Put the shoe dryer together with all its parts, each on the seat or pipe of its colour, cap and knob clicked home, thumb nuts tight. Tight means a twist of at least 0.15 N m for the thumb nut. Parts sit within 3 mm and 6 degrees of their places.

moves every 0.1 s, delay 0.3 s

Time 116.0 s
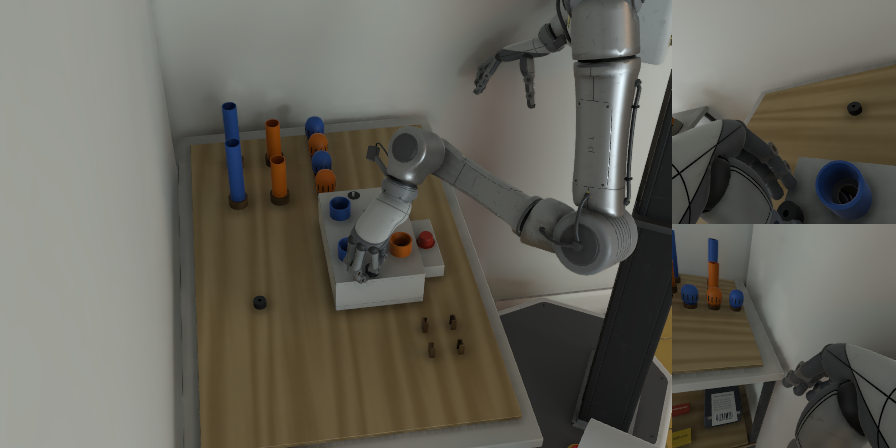C543 R592800672483594472413499549104t509490633i525612635m507613635r489613631e708740656 L514800538499600501561500579029t515472634i526427636m507428635r489457571e601754506

L471501524
L474501512
L491500493e490499497
L511500480e509492486
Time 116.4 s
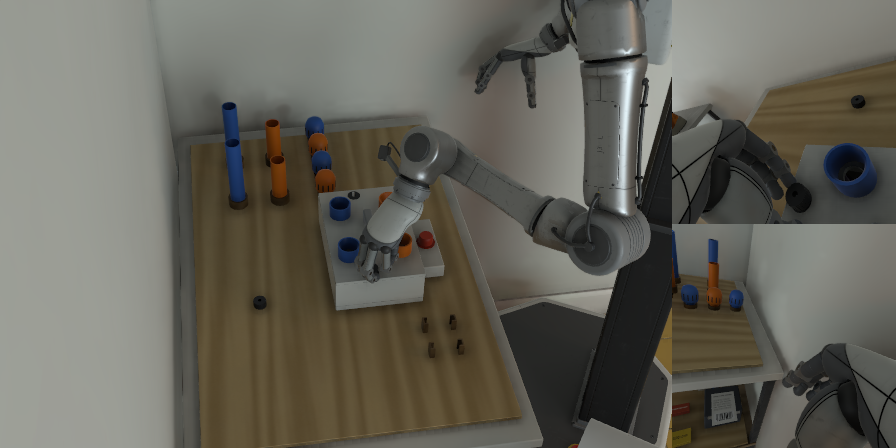C543 R592800672483594472413499549104t509490633i525612635m507613635r489613631e708741656 L515800540499600501561500579029t515471634i526425636m507427635r489457571e604753505

L523500479e521491486
L524500488e519495493
L516501501e510501502
L492501517e484510516
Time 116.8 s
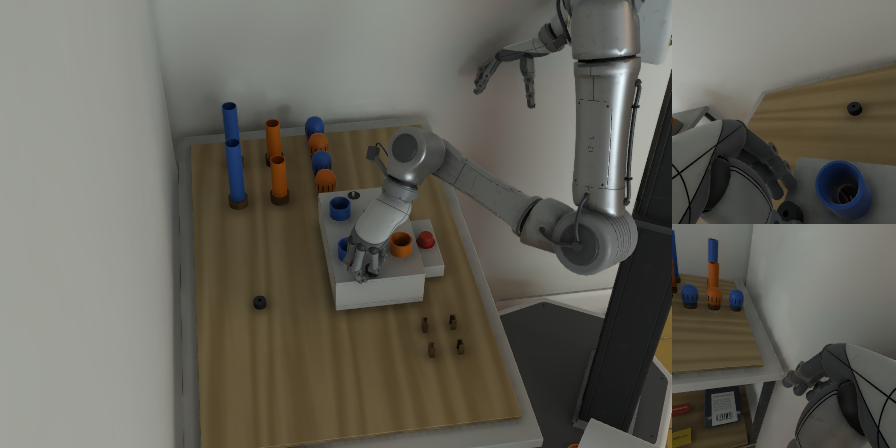C543 R592800672483594472413499549104t509490633i525612635m507613635r489613631e708740656 L513800538499600501561500579029t515473634i526427636m507428635r489457571e600754506

L472501524e465514524
L481501510
L501501493
L509500488
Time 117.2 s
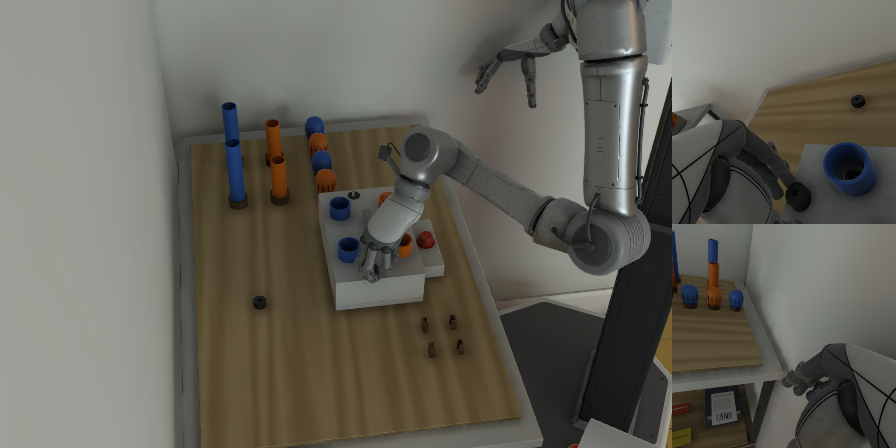C543 R592800672483594472413499549104t509490633i525612635m507613635r489613631e708741656 L515800541499600501561500579029t515471634i526425636m507427635r489457571e604753505

hold
L501500498
hold
hold
